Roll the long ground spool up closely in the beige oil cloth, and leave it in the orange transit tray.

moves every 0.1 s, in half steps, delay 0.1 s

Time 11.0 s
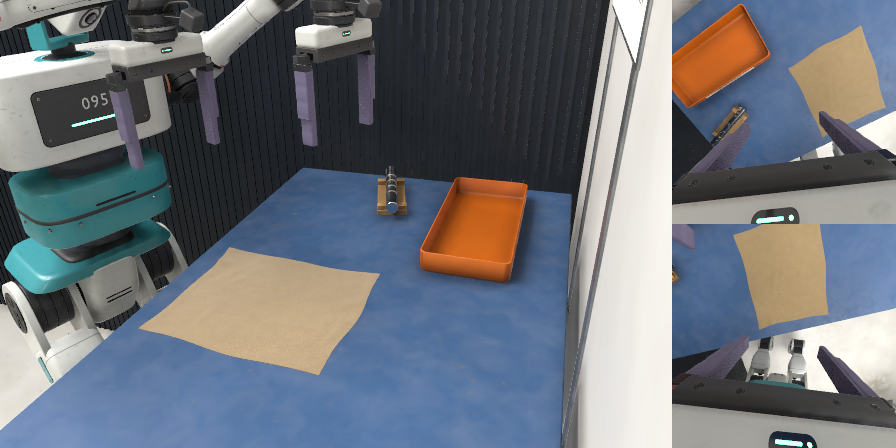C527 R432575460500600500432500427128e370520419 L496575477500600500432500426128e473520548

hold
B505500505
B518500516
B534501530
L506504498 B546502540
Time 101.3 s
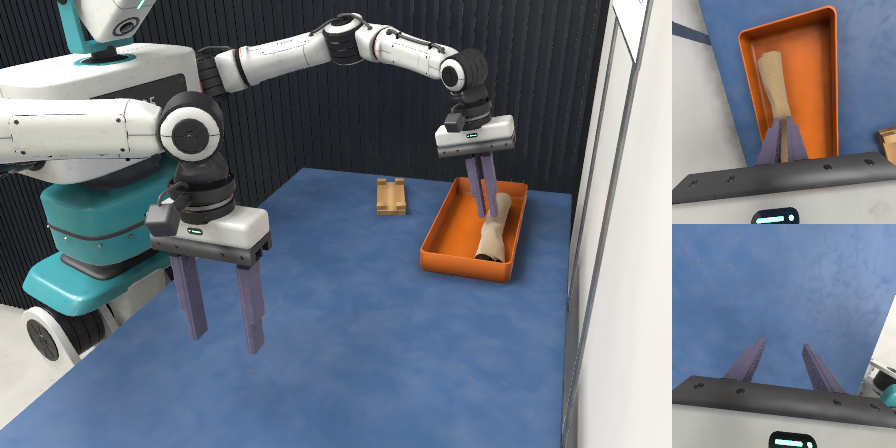C527 R460610386500600499407500537069e386538377 L564619483521597492409522535010e502548546

hold
L492480502503500505500
L483458506503500510540
L466442513504500511540
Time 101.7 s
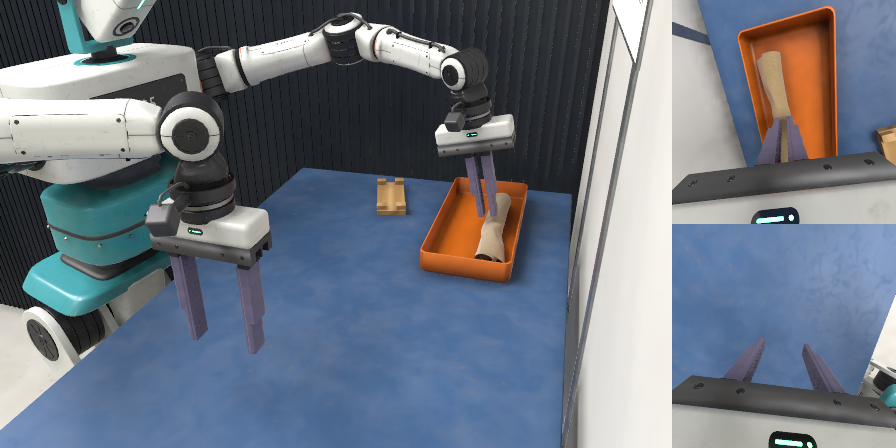C527 R460610386500600499407500537069e386538377 L563618483520598493409521535010e501547545

L448438522505500513540
L426450528507500515540e488464538
L413468534505500516540e487470552
L411478535505500516540e486480555
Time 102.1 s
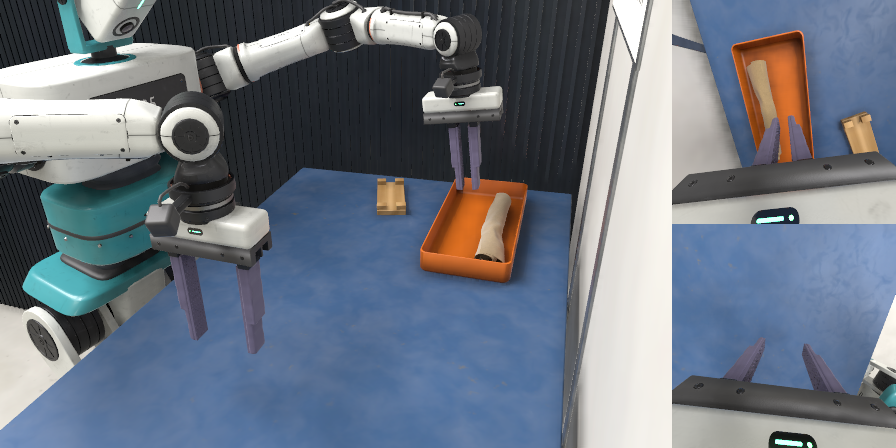C527 R460610386500600499407500537069e386538377 L552605488511599497407511536027e500540550

L419484532505500513540e489486544
L436488525505500509540
L453490519502500508540
L476496510501500506536
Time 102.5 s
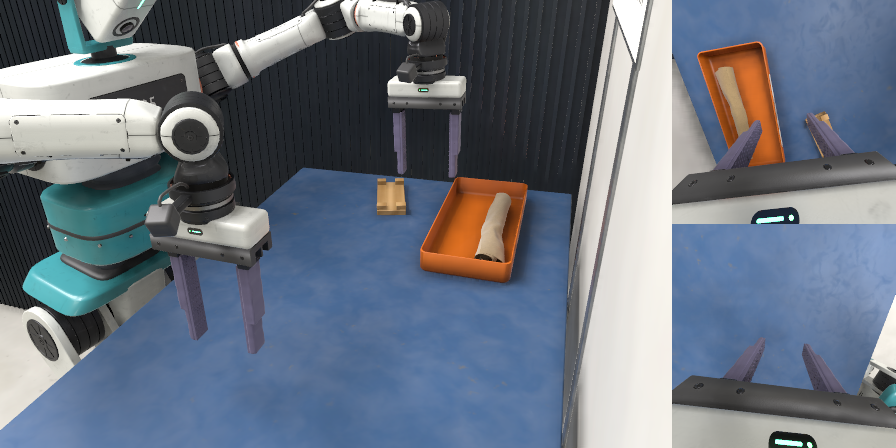C527 R460610386500600499407500537069e386538377 L535601494503600500407503536092e497537560

L492500502
hold
hold
hold
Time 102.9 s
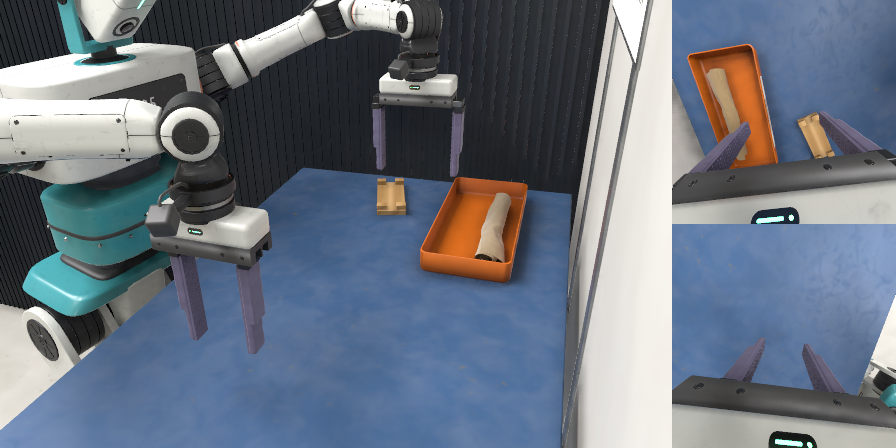C527 R460610386500600499407500537069e386538377 L532601496500600500407500536128e497537562

hold
hold
hold
hold
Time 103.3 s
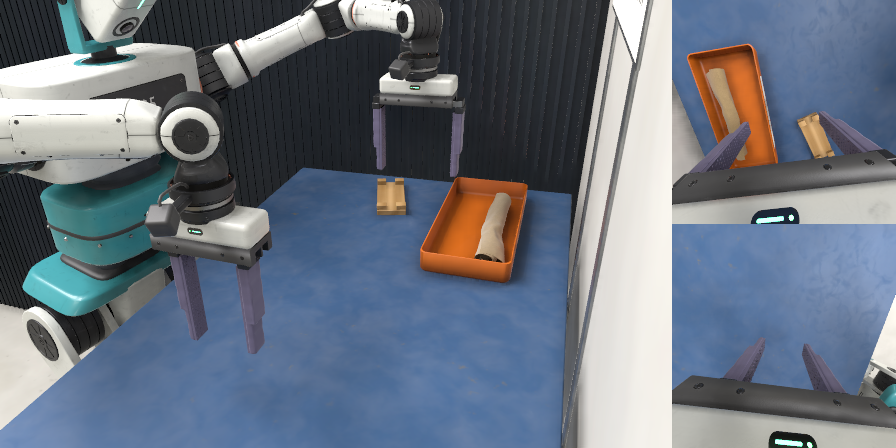C527 R460610386500600499407500537069e386538377 L532601496500600501407500536128e497537562

hold
hold
hold
hold
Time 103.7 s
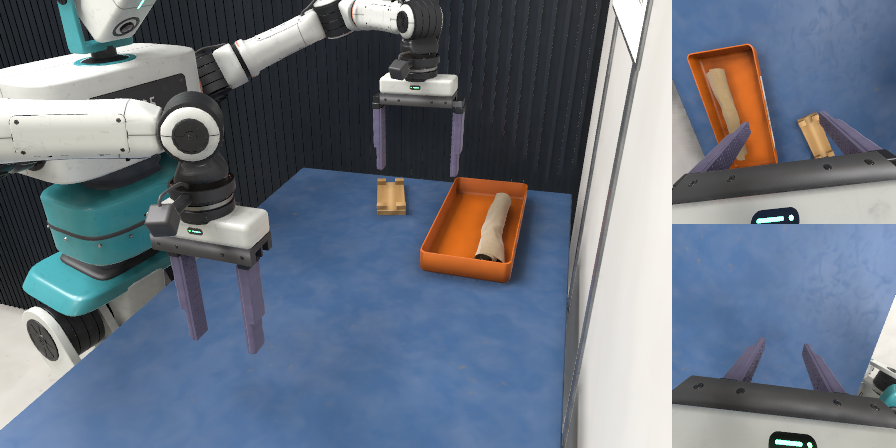C527 R460610386500600499407500537069e386538377 L532601496500600501407500536128e497537562

done
